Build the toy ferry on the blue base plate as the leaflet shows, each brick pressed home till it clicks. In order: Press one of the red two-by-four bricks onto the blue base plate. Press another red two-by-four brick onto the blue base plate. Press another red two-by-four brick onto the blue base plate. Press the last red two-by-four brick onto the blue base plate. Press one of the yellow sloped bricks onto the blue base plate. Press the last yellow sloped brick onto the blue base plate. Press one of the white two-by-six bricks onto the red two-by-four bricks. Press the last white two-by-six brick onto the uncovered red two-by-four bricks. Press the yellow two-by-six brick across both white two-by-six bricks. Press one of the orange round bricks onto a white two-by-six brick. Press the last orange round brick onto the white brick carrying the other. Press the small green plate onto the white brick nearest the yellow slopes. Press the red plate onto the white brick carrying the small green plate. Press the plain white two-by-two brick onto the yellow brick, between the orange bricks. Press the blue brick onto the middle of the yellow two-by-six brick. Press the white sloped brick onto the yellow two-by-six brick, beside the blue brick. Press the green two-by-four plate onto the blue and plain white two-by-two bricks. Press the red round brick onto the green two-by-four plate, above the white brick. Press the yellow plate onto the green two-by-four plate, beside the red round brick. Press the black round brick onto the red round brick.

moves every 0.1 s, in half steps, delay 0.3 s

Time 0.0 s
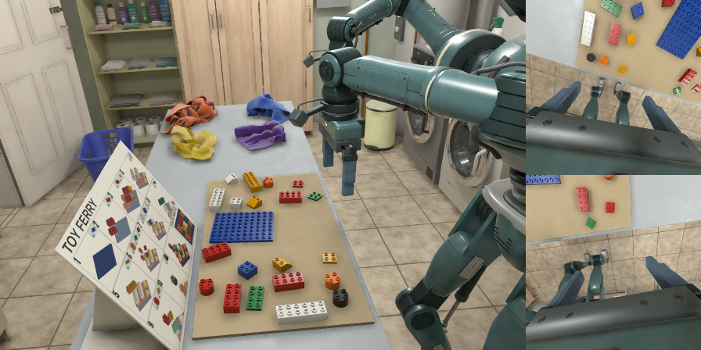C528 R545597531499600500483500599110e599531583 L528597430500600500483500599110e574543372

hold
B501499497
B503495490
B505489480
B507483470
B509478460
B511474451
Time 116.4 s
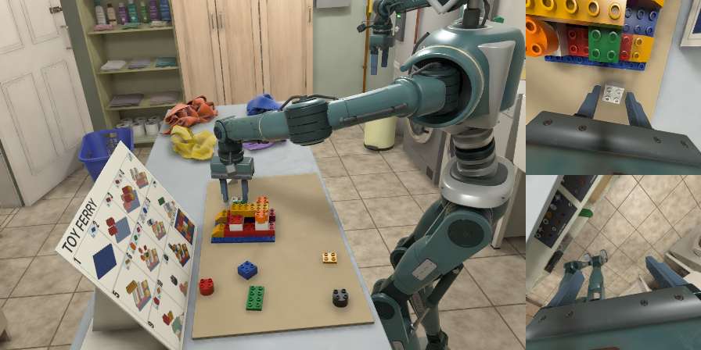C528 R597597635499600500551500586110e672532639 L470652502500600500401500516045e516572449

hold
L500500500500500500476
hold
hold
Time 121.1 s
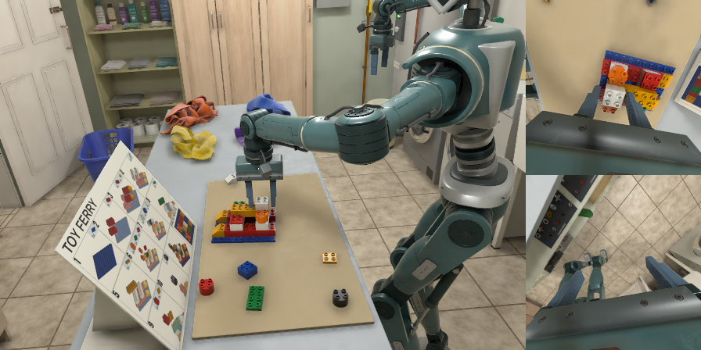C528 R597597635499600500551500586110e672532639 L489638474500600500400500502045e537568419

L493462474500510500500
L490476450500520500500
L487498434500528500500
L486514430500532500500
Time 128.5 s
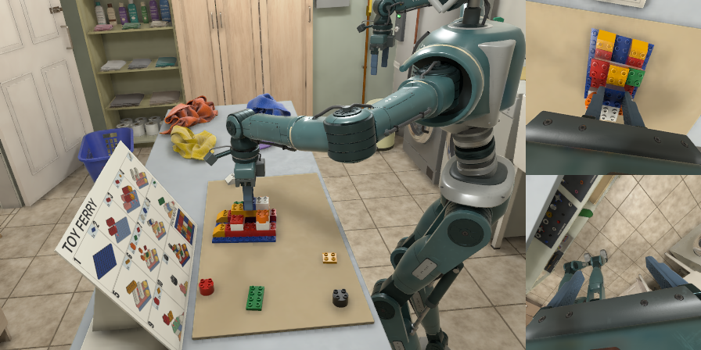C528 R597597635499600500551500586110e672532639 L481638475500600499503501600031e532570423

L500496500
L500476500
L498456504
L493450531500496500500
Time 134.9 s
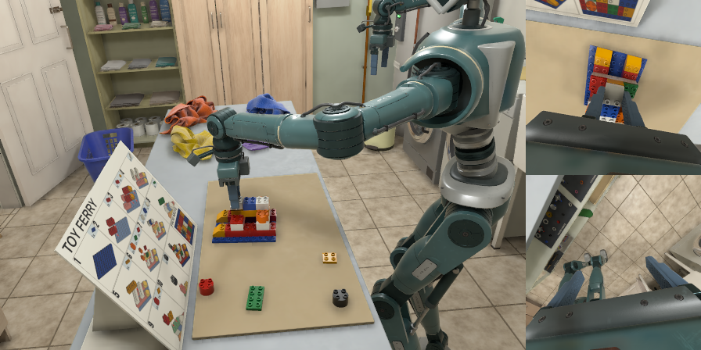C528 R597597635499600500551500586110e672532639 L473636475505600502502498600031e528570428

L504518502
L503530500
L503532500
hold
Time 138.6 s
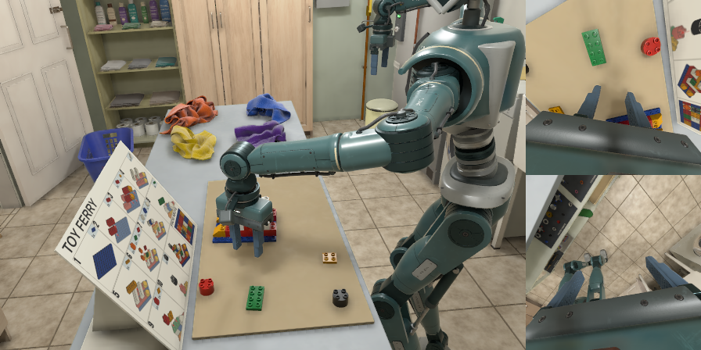C528 R597597635499600500551500586110e672532639 L483638430500600501414500551045e552568408

L509518449497464500500
L507520456500468500500
L505522466500476500500
L504520478500486500500
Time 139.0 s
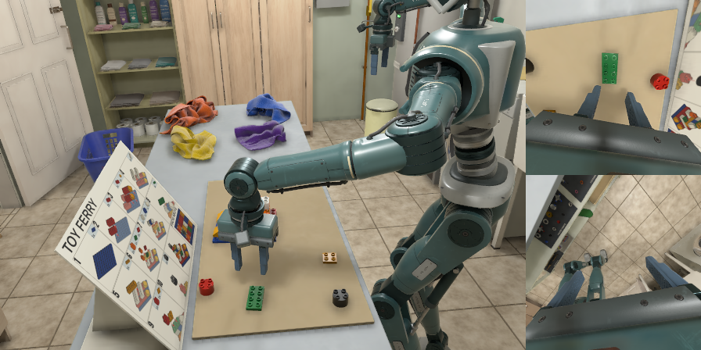C528 R597597635499600500551500586110e672532639 L485642417500600500403500524045e556568406

L502512490500494500500
hold
hold
L500500500
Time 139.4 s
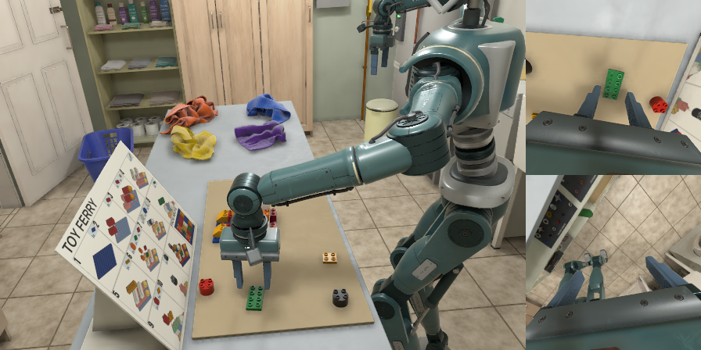C528 R597597635499600500551500586110e672532639 L486646411500600500400500508045e557568406

L500504500
L501520499
L501536499
L501534499
L500524500500502500500
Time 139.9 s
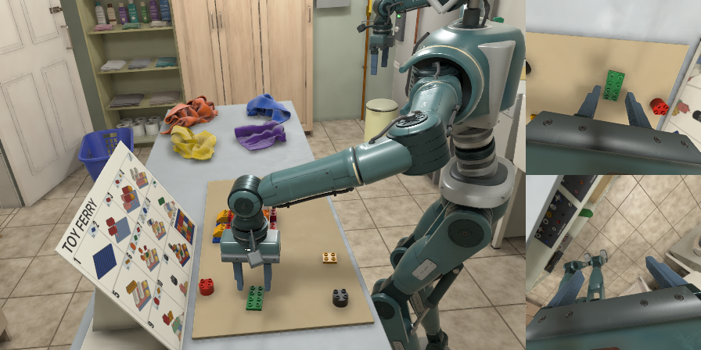C528 R597597635499600500551500586110e672532639 L486647411500600500400500508045e557568406

L500514500
L500510500
hold
hold
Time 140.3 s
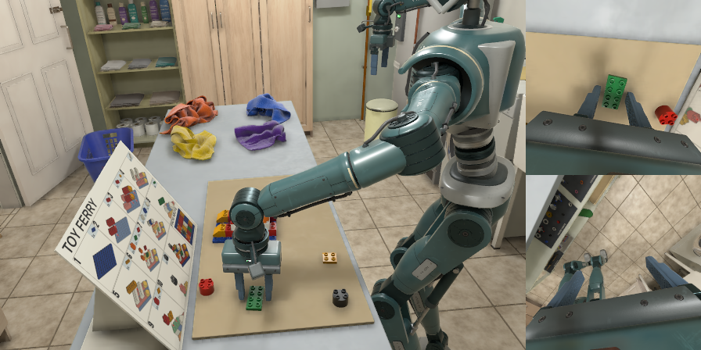C528 R597597635499600500551500586110e672532639 L486654411500600500400500509045e554568407

L500500500500500500476
hold
hold
hold
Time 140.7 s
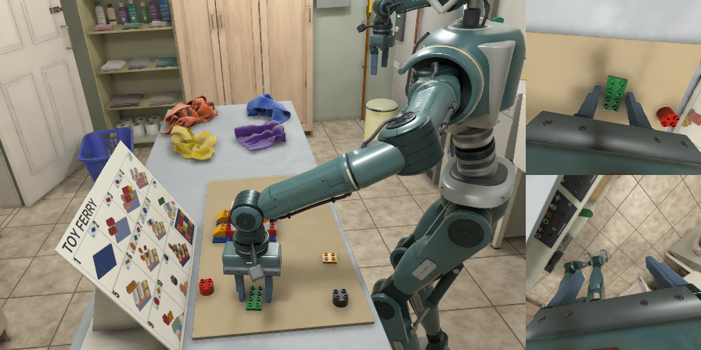C528 R597597635499600500551500586110e672532639 L487654411500600500400500509045e554568407

hold
hold
L499496501
L498480504
L499462511500504500500
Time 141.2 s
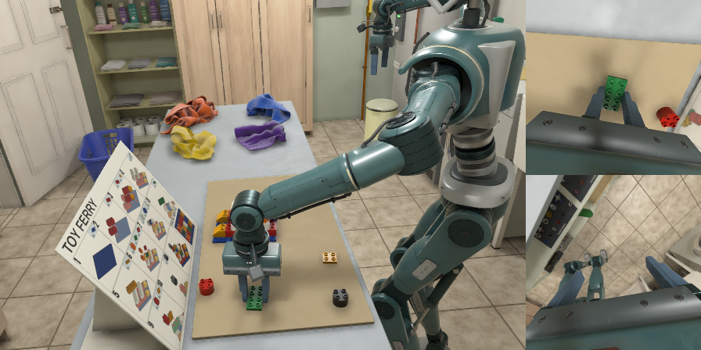C528 R597597635499600500551500586110e672532639 L487654411500600500400500509031e554568407

L502458523500516500500
L501462537500528500500
L500470545500534500500
L501474550500536500500
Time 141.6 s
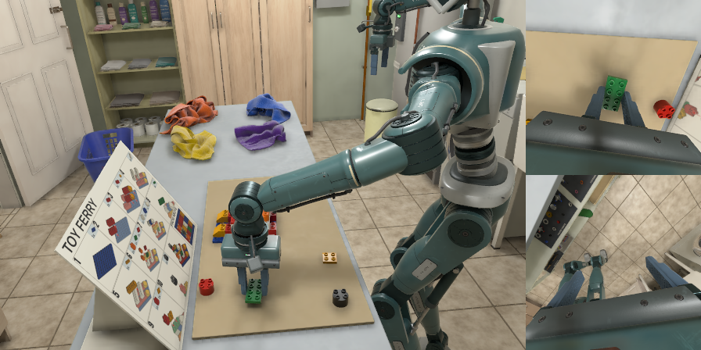C528 R597597635499600500551500586110e672532639 L486649412500600500401500511031e555568406

L503478554500538500500
L501480555500538500500
L501482555500538500500
L500482557500536500500
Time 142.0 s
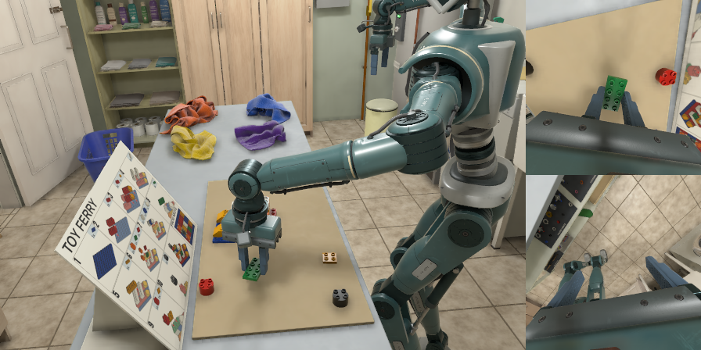C528 R597597635499600500551500586110e672532639 L486643422500600500407500536031e556567406

L501480555500536500500
L500480554500536500500
L500482554500538500500
L501482555501538499500
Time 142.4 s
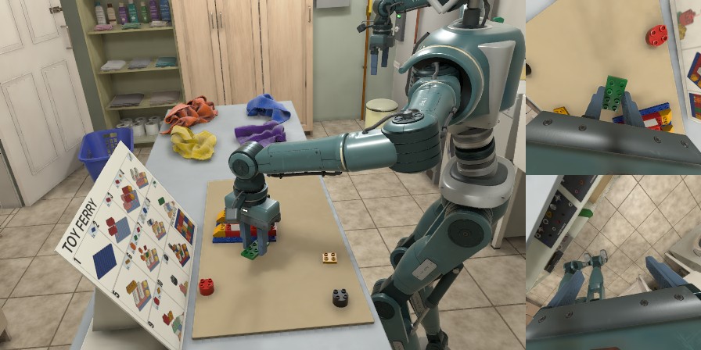C528 R597597635499600500551500586110e672532639 L486639434500600500420500560031e554567407

L503482554501536499500
L501480555500536500500
L501480555500538500500
L500482554500538500500
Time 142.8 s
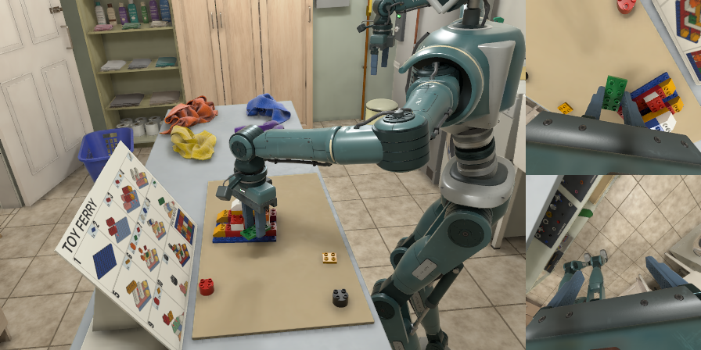C528 R597597635499600500551500586110e672532639 L486635445500600500439500579031e551568409

L500482554500536500500
L500482554501536501500
L501482555501538501500
L501484555500538500500
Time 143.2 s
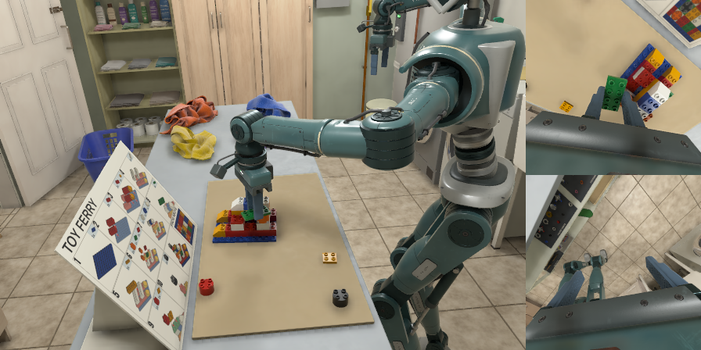C528 R597597635499600500551500586110e672532639 L486631457500600500463500593031e546568412

L501492552500534500500
L500500548500530500500
Re500500500 L501512537500520500500e479496519
L500522524500510500500
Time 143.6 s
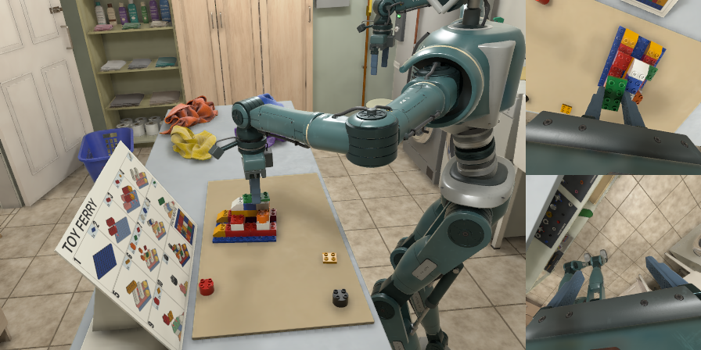C528 R597597635499600500551500586110e672532639 L486628468500600500489500599031e540568416

L499516511
L500508503
hold
hold
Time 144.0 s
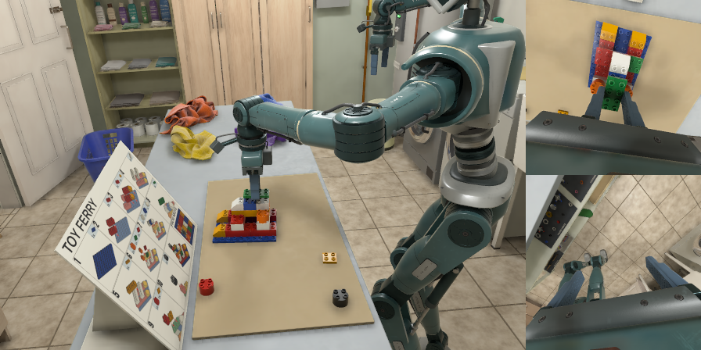C528 R597597635499600500551500586110e672532639 L486630475500600500502500600031e535568420

L500510500496500504500
L500518500493500507500
L499514499
L493506495
L493508495503500497500
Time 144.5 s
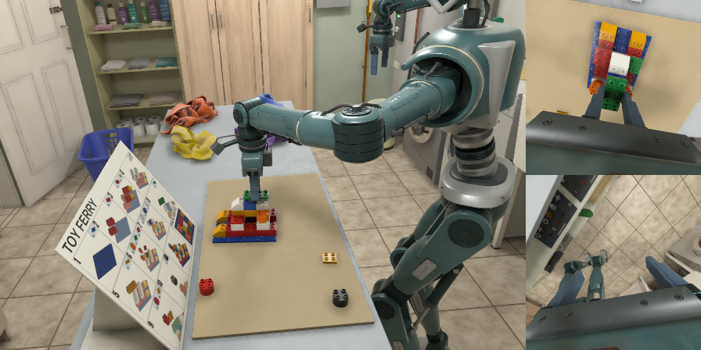C528 R597597635499600500551500586110e672532639 L486631475500600500502500600031e535568420

L497510497505500493500
L497520497
L499532499
L499534499
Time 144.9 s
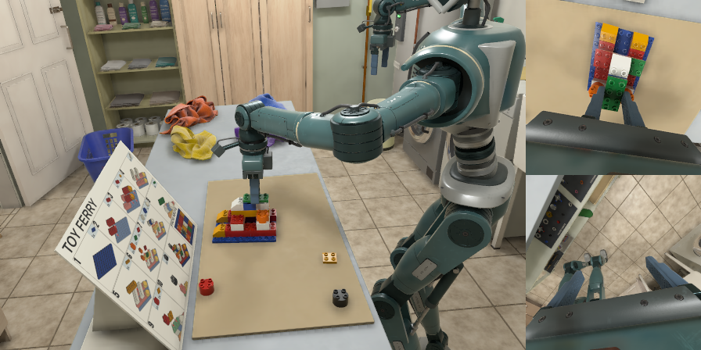C528 R598597635499600500551500586110e672532639 L485633475498600498502502600031e535569421

L499530499500500497500
L499516499
L499504499
L499500499
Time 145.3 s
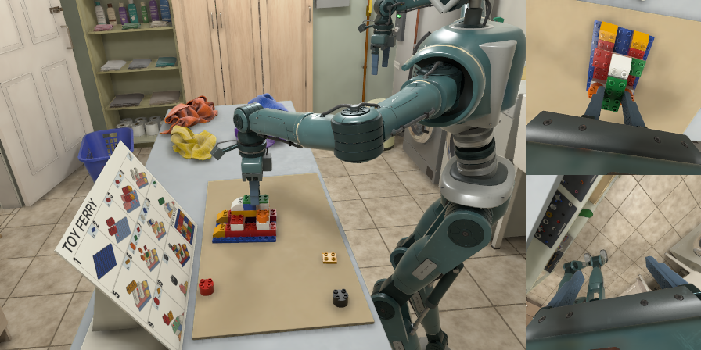C528 R598597635499600500551500586110e672532639 L485634475499600499502501600031e534569421

hold
hold
hold
hold
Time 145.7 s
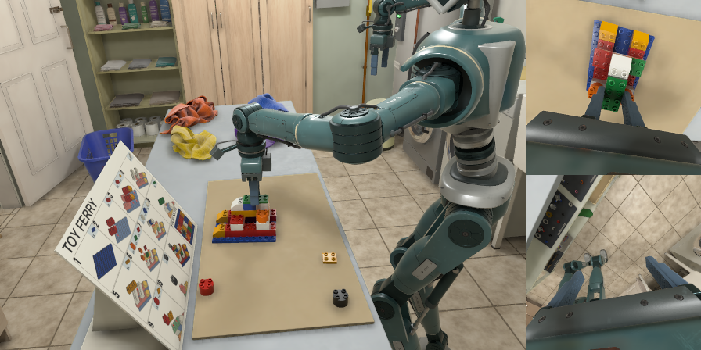C528 R597597635499600500551500586110e672532639 L485634475500600499502501600031e535569421

hold
hold
L500500497
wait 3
L500500500500500500514
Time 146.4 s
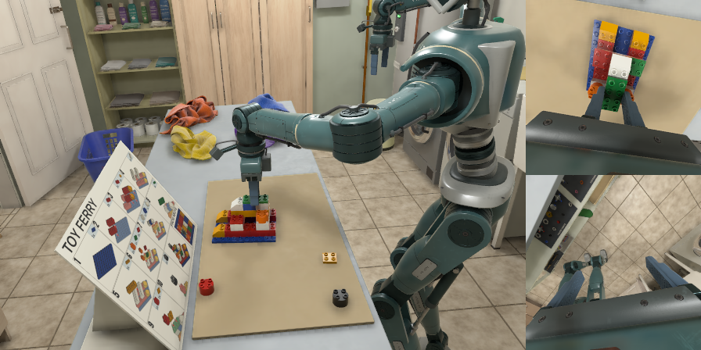C528 R597597635499600500551500586110e672532639 L485634475500600499502501600031e535569421

hold
hold
hold
L500490500
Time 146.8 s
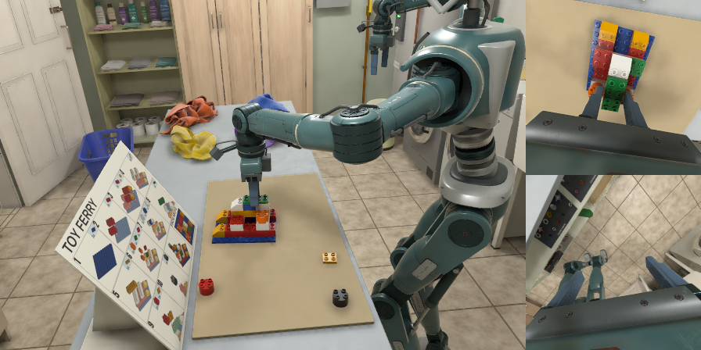C528 R597597635499600500551500586110e672532639 L485634475500600499502501600036e535569421

L499470499
L491462481500496500500
L479470452500492500500
L465492427500488500500
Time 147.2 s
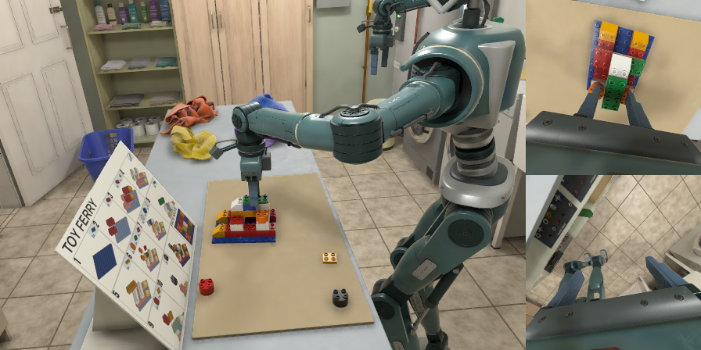C528 R597597635499600500551500586110e672532639 L485633475500600499502501600045e535569421

L460516416500486500500
L460532413500486500500
L460536413500484500500
L460536413501484501500
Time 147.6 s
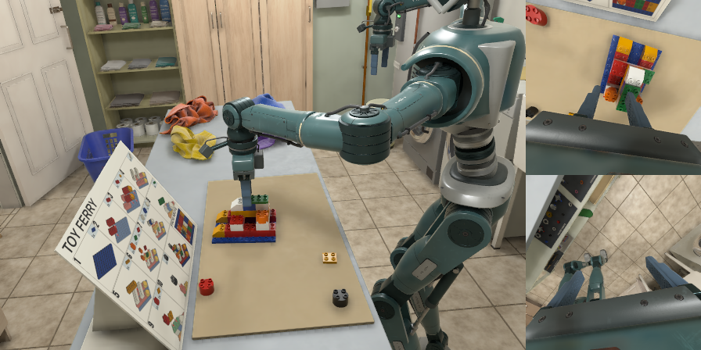C528 R597597635499600500551500586110e672532639 L480628463500600499496501600045e538568418

L460536413501484501500
L460536413499484501500
L458536414499484501500
L460534416499484501500
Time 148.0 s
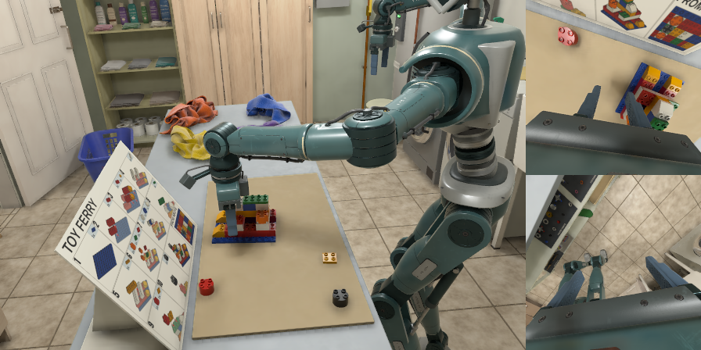C528 R597597635499600500551500586110e672532639 L472636445500600500485500599045e540569416

L463530423500486503500
L470526436499488501500e473506524
L476520452500492500500e477504526
L485510471500494500500
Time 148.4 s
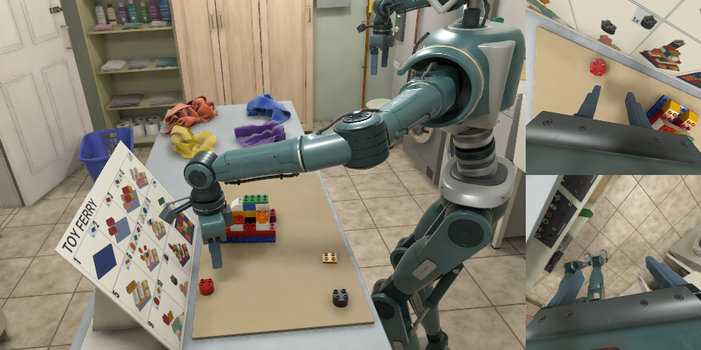C528 R597597635499600500551500586110e672532639 L464643427501600500473500596045e537571419

L494506487
L497502497499500501500
hold
hold
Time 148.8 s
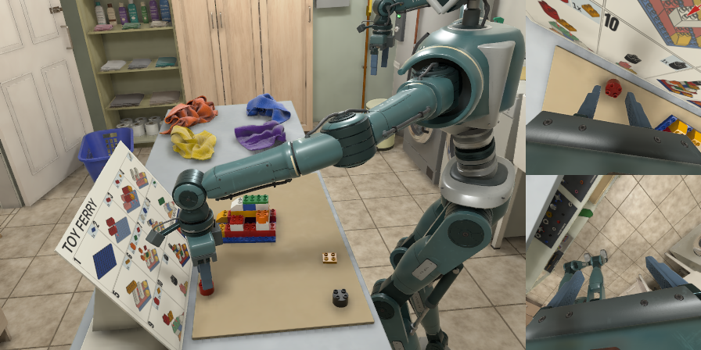C528 R597597635499600500551500586110e672532639 L460647418501600500468500595045e532572424

L501508501
L500518503500502500500
L499530501
L500536500
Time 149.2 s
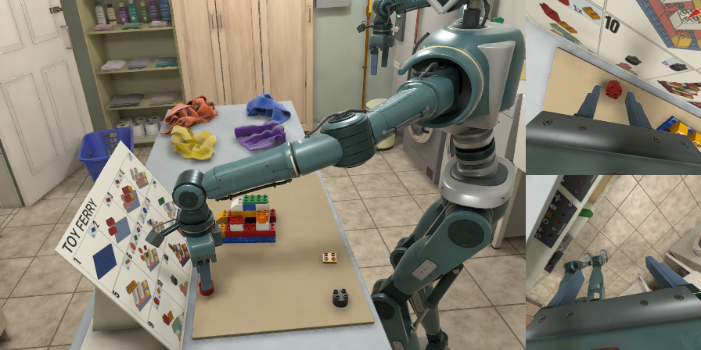C528 R597597635499600500551500586110e672532639 L460647418500600500468500595045e532572424

L500528500
L500516500
L500506500
hold
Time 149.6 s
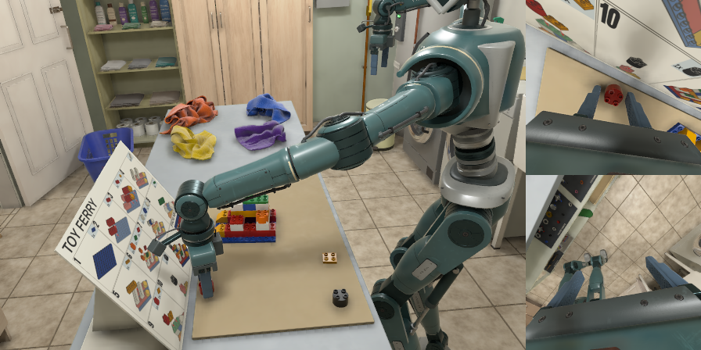C528 R597597635499600500551500586110e672532639 L460653418500600500469500595045e531574425

L500500500
L500500500500500500475
hold
hold
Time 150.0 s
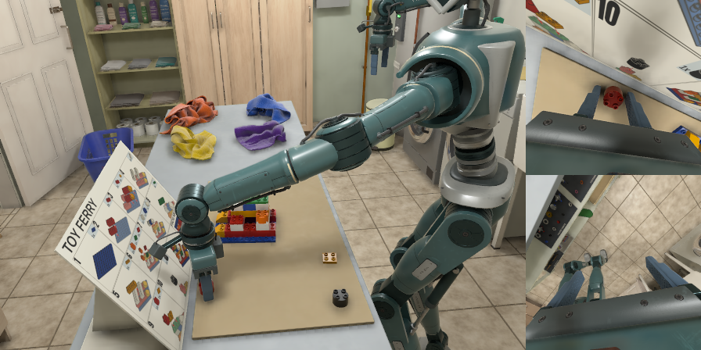C528 R597597635499600500551500586110e672532639 L460654418500600500469500595045e530575426

hold
hold
hold
L501488501
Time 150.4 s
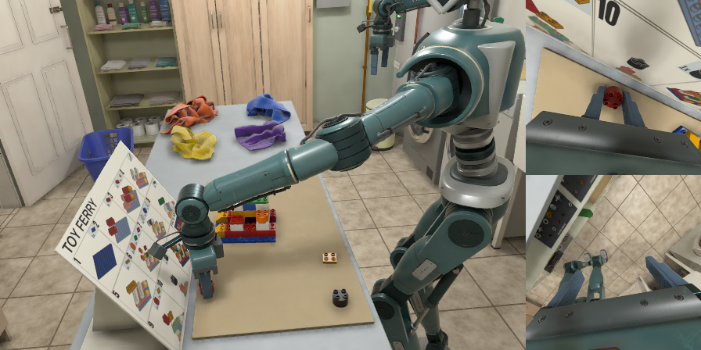C528 R597597635499600500551500586110e672532639 L460654418500600500469500595031e530575426

L502468506
L514452522
L527446548500502500500
L539448567501504499500
L545454581501504499500
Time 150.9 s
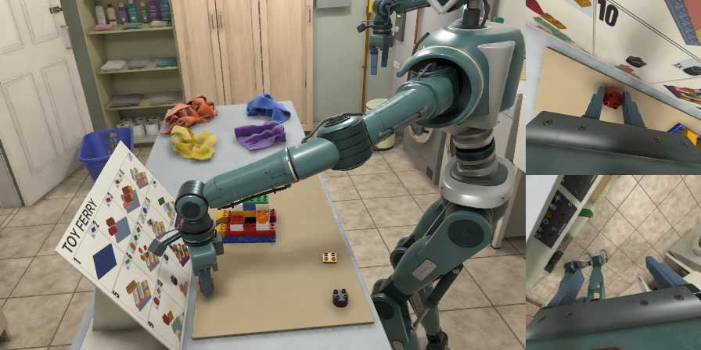C528 R597597635499600500551500586110e672532639 L460653418500600500469500595031e531574425

L547460586501504499500
L549462588501504499500
L549462588501504499500
L549462588500504497500
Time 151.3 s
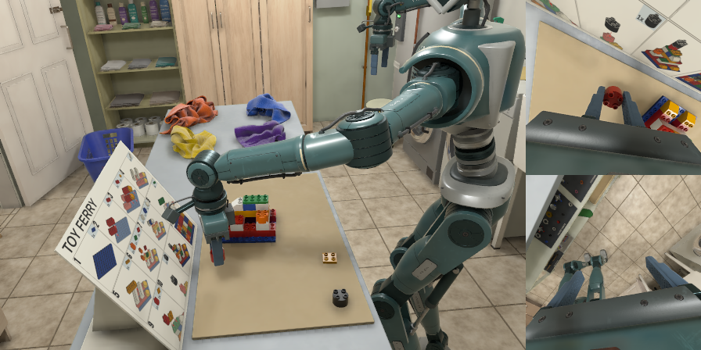C528 R597597635499600500551500586110e672532639 L467641431500600500471500596031e538570417

L549462588500504497500
L549464588501504499500
L549468585500504500500
L545478581500504500500
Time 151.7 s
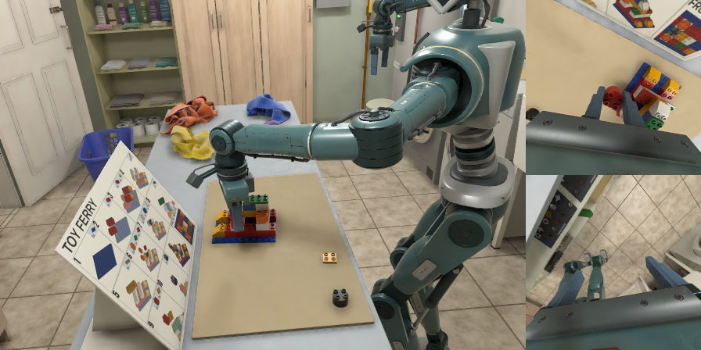C528 R597597635499600500551500586110e672532639 L477633450500600500473500596031e542569415

L536494564
L524514542501502499500
L511520522
L505514509
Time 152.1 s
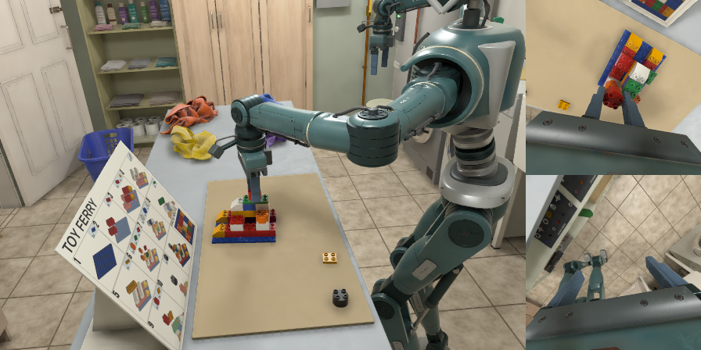C528 R597597635499600500551500586110e672532639 L486626468499600500476500597031e540568416

hold
hold
hold
L497510500501500504500
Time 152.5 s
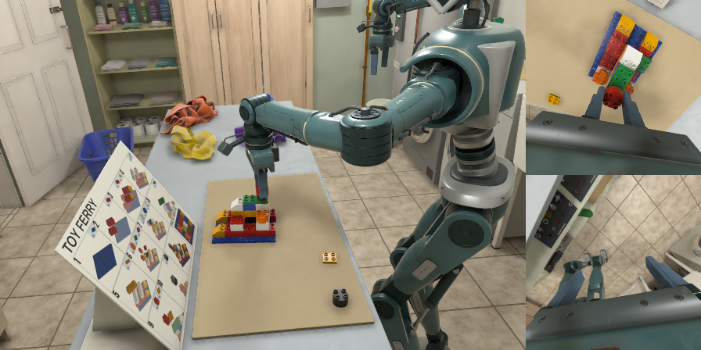C528 R597597635499600500551500586110e672532639 L490628474500600500477500597031e538569418

L497520500504500507500
L497518503504500507500
L494508505
L494506505497500497500
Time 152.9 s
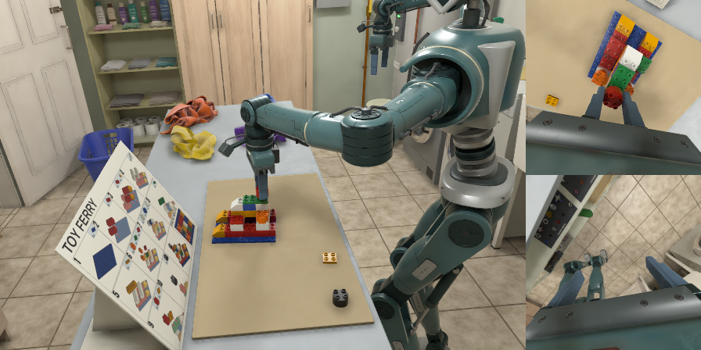C528 R597597635499600500551500586110e672532639 L489630474498600501477499597031e538569417

L497508503493500493500
L497518503
L497528500
L497528500e496498501
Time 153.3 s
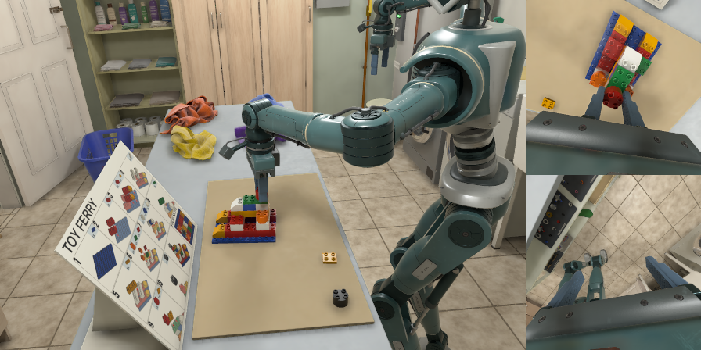C528 R598597635499600500551500586110e672532639 L489631474498600501477499597031e538569417

Le496498501
L499516501
L499504501
L499502501
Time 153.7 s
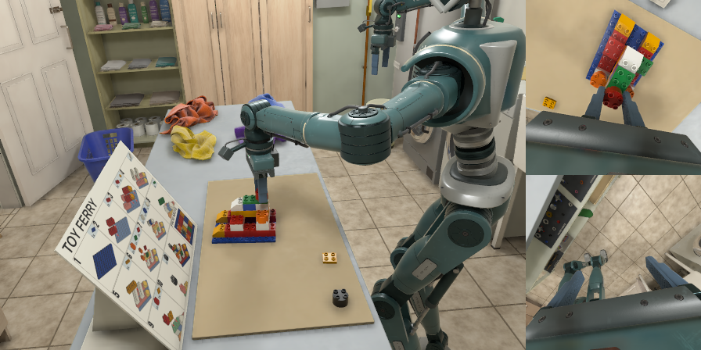C528 R598597635499600500551500586110e672532639 L489632474498600499477500597031e537569418

hold
hold
L499500501500502500513
hold
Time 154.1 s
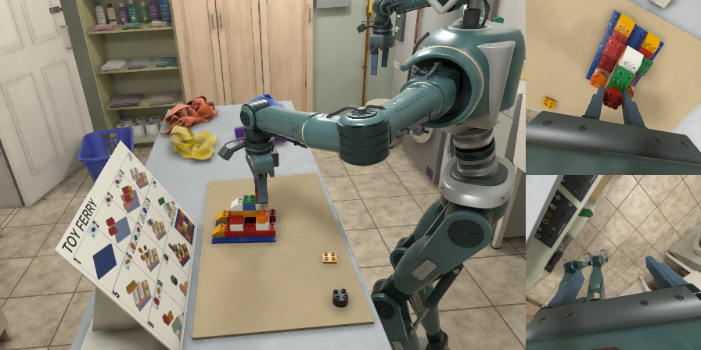C528 R597597635499600500551500586110e672532639 L489632475498600499477500597031e537569418

hold
hold
L500496500
L500476500
L504454496
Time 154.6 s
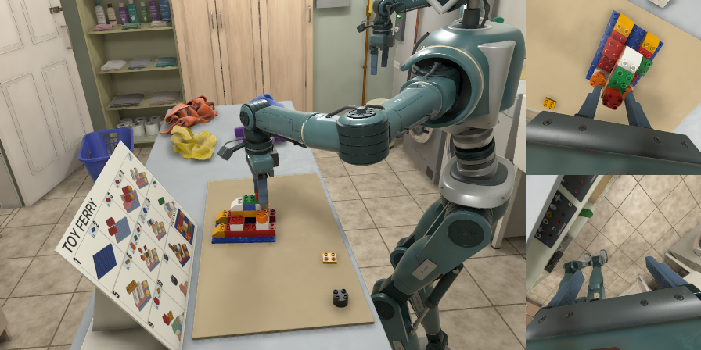C528 R597597635499600500551500586110e672532639 L489632475498600499478500597043e537569418

L522446480500502500500
L543454461499506499500
L560492444499512499500
L570532437501516499500
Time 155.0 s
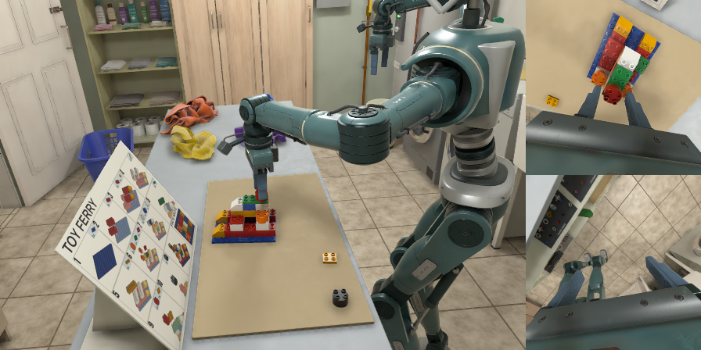C528 R597597635499600500551500586110e672532639 L489627474498600499478500597044e538568418

L575556433501518499500e588504448
Re503504500 L573560435501518499500e593504457
L572558436501518499500e590500463
L572556436500516500500e589494471
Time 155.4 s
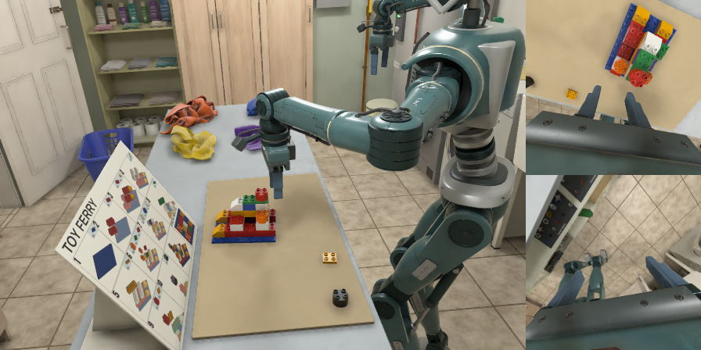C528 R597597635499600500551500586110e672532639 L501625464499600499485500599044e551568409

L569556439499516499500e586492477
L563552444499514499500
L549540456500512500500
L536528468500508500500
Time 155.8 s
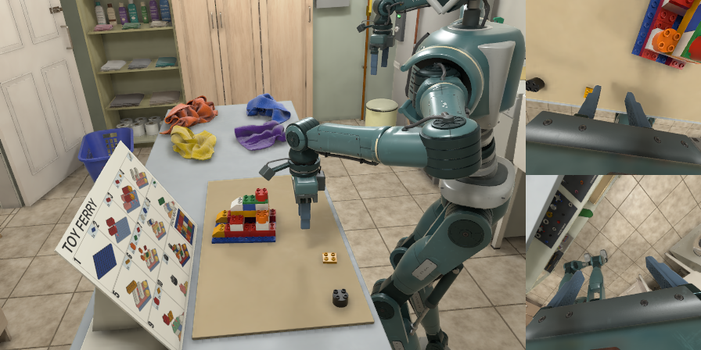C528 R597597635499600500551500586110e672532639 L516637451499600500498500600044e570568401

L519516483
hold
hold
hold
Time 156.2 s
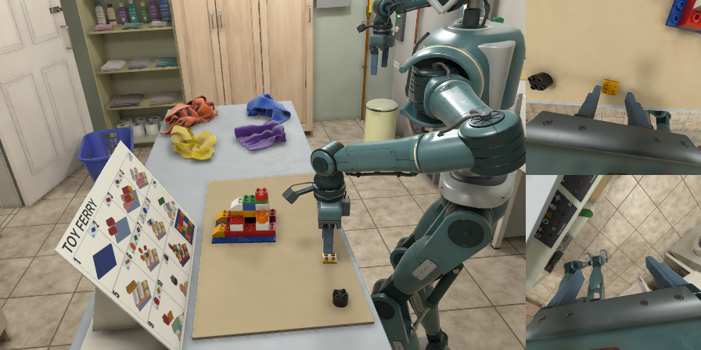C528 R597597635499600500551500586110e672532639 L527646441500600500507500600044e583565399

hold
L499520499500502500500
L497538500500504500500
L499536499e483508502
L500522500
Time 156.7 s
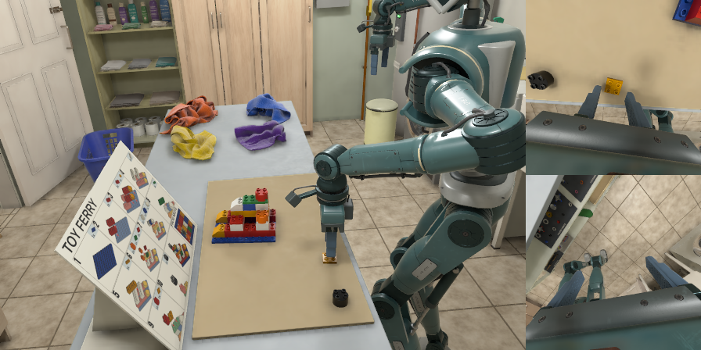C528 R597597635499600500551500586110e672532639 L528647441500600500507500600044e584565399

L500512500
L500510500
hold
hold
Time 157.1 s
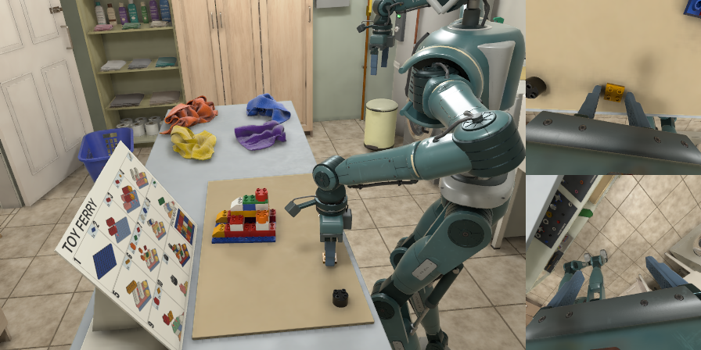C528 R597597635499600500551500586110e672532639 L528653440500600500509500600044e581566399

hold
L500500500500500500477
hold
hold
